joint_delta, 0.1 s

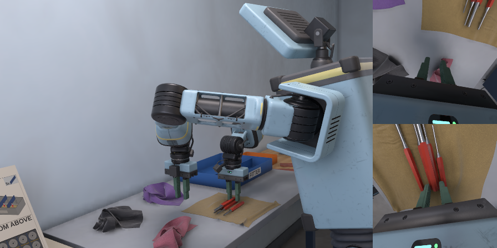R joints 95 19 -107 100 -101 72 -8, 403 -45 27, 0 0 -100, 100 3 0, 23. L joints 116 34 -123 100 -83 63 -29, 471 189 93, 1 -1 -100, -100 1 -1, 26. Torso joints 495. Base. Camera -379 1241 534, 61 -78 -14, -79 -61 -5

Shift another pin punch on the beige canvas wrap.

R500501500500500500500505 B500500500
